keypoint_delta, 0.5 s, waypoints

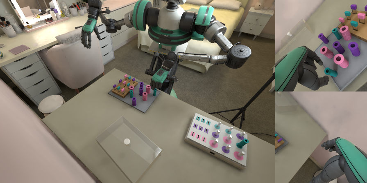R -291 413 838, 0 100 0, -42 0 -91, 96, tips 15 -12 123, 21 106 124, 4 106 125, -13 107 122, -28 104 102. L 111 626 633, 1 100 1, 74 -1 67, 19, tips 15 -23 124, 15 -70 126, 6 -43 74, -10 -40 66, -22 -39 60. Base. Camera 719, -1 73 69, 100 2 0

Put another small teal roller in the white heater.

R500500500 L499526502502500502496501496t500500501i500500500m500500500r500500500l500500500 B500500500
